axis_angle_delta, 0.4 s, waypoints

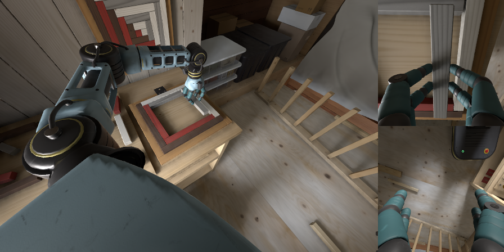R 310 -351 210, 0 0 -100, 0 100 0, 112, tips 19 -66 131, 19 66 131, -19 66 131, -19 -66 131. L 521 334 76, 0 0 -100, 95 -32 0, 24, tips 18 20 130, 19 -20 130, -19 -20 131, -19 20 131. Base. Head 38 55. Camera 110 44 554, 45 35 -82, 61 -79 0

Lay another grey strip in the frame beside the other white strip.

right position: 0.0 0.0 0.0; thumb: 0.0 0.0 0.0; index: 0.0 0.0 0.0; middle: 0.0 0.0 0.0; ring: 0.0 0.0 0.0
left position: 0.1 0.2 -1.2; rotation: 0.87 -0.49 0.00 2.7; gripper: 0.9; thumb: 0.0 -1.1 -0.4; index: 0.0 1.8 -0.7; middle: 0.0 1.9 -0.8; ring: 0.0 -1.9 -0.7
base: 0.0 0.0 0.0
head: -0.1 0.0
